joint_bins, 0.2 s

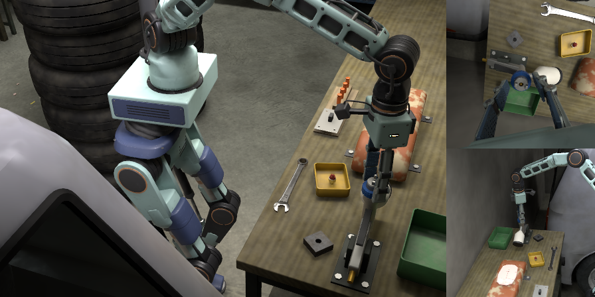R joints 46 46 32 75 -26 65 -30, 559 -276 189, 0 -1 -100, -31 95 -1, 57. Torso joints 403. Base. Camera 495 -1119 899, -23 76 -61, 96 26 -4

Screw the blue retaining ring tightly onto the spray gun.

138 133 147 128 113 133 52 105 128 128 128 128
